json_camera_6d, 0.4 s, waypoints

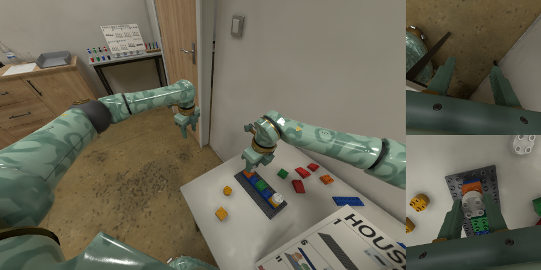R 190 124 525, 0 70 71, 85 -37 37, 31. L -64 -13 642, 1 70 72, 63 -56 54, 52. Base. Camera 1301, 0 -70 -71
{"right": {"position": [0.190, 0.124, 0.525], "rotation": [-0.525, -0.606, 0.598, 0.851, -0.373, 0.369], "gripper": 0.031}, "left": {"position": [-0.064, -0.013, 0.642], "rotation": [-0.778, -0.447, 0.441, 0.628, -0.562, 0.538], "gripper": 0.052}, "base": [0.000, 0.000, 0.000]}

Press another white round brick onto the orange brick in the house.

{"right": {"position": [0.190, 0.129, 0.529], "rotation": [-0.518, -0.610, 0.600, 0.855, -0.368, 0.364], "gripper": 0.021}, "left": {"position": [-0.064, -0.013, 0.642], "rotation": [-0.778, -0.447, 0.441, 0.628, -0.562, 0.538], "gripper": 0.052}, "base": [0.000, 0.000, 0.000]}
